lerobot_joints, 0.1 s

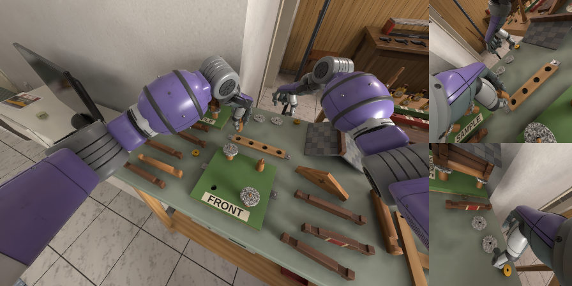R joints 89 29 -30 58 51 -69 -14, 705 -263 59, 0 0 -100, 93 36 0, 36, tips 15 12 112, 15 83 113, 6 43 74, -10 40 66. L joints 97 11 -63 82 48 -72 23, 596 -87 83, 0 0 -100, -78 63 0, 16, tips 15 -30 124, 24 -60 126, 6 -61 125, -10 -42 56. Torso joints 364. Base. Head 0 48. Camera 184 0 442, 67 0 -74, 0 -100 0
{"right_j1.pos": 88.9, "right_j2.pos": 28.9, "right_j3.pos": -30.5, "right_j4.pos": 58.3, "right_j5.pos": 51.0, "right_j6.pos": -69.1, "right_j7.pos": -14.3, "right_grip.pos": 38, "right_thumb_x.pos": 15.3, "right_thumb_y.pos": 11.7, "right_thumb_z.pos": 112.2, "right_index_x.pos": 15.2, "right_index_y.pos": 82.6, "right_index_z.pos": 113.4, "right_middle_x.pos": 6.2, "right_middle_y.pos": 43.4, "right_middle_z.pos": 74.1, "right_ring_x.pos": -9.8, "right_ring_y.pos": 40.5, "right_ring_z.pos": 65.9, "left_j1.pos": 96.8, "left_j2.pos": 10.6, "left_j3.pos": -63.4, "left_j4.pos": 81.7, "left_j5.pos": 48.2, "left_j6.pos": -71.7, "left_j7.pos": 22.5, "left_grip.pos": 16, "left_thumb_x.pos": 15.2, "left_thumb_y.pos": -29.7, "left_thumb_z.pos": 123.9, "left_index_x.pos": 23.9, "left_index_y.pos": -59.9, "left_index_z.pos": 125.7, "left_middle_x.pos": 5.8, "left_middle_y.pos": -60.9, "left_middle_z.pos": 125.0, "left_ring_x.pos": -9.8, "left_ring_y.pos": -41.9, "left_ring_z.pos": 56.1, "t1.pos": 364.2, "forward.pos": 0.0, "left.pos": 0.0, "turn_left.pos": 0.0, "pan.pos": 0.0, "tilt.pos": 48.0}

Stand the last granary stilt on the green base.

{"right_j1.pos": 88.9, "right_j2.pos": 28.9, "right_j3.pos": -30.5, "right_j4.pos": 58.3, "right_j5.pos": 51.0, "right_j6.pos": -69.1, "right_j7.pos": -14.3, "right_grip.pos": 38, "right_thumb_x.pos": 15.3, "right_thumb_y.pos": 12.0, "right_thumb_z.pos": 111.3, "right_index_x.pos": 15.4, "right_index_y.pos": 82.5, "right_index_z.pos": 114.3, "right_middle_x.pos": 6.2, "right_middle_y.pos": 43.4, "right_middle_z.pos": 74.2, "right_ring_x.pos": -9.8, "right_ring_y.pos": 40.5, "right_ring_z.pos": 66.0, "left_j1.pos": 98.1, "left_j2.pos": 10.4, "left_j3.pos": -62.6, "left_j4.pos": 82.0, "left_j5.pos": 49.2, "left_j6.pos": -73.4, "left_j7.pos": 22.5, "left_grip.pos": 1, "left_thumb_x.pos": 16.9, "left_thumb_y.pos": -43.0, "left_thumb_z.pos": 120.0, "left_index_x.pos": 22.2, "left_index_y.pos": -51.4, "left_index_z.pos": 122.8, "left_middle_x.pos": 5.8, "left_middle_y.pos": -54.0, "left_middle_z.pos": 122.2, "left_ring_x.pos": -9.8, "left_ring_y.pos": -42.9, "left_ring_z.pos": 55.6, "t1.pos": 364.1, "forward.pos": -0.1, "left.pos": 0.2, "turn_left.pos": 0.0, "pan.pos": -0.1, "tilt.pos": 47.9}
